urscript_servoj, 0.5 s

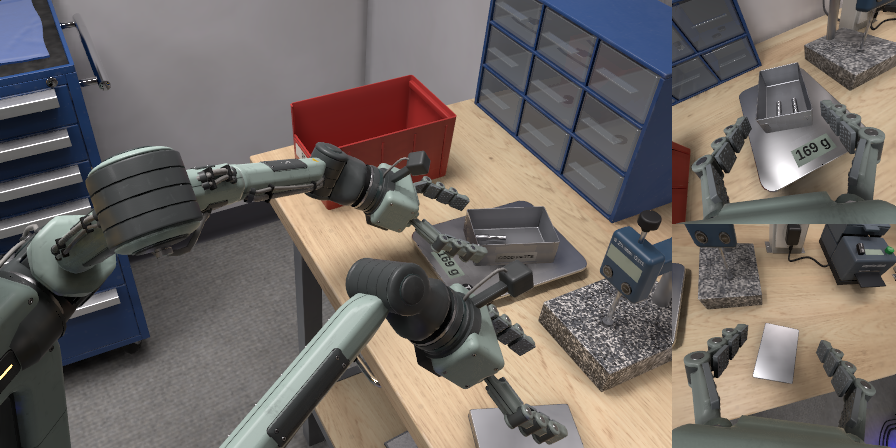R joints 108 -7 -82 61 -109 71 -132, 690 227 111, 64 30 -71, 42 -91 0, 100. L joints 138 -17 120 123 130 50 72, 562 514 60, 80 37 -47, 42 -91 -1, 100. Torso joints 232. Camera 632 -253 729, -26 70 -67, 94 35 0
servoj([1.8905, -0.1281, -1.4377, 1.0568, -1.9000, 1.2467, -2.3069]) # right
rq_move(36) # right
servoj([2.4169, -0.2990, 2.0969, 2.1451, 2.2678, 0.8674, 1.2582]) # left
rq_move(34) # left
set_torso([0.232])

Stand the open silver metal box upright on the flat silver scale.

servoj([1.8893, -0.1276, -1.4383, 1.0579, -1.9007, 1.2458, -2.3061]) # right
servoj([2.5575, -0.3326, 2.0642, 2.0847, 2.0151, 0.7941, 1.4462]) # left
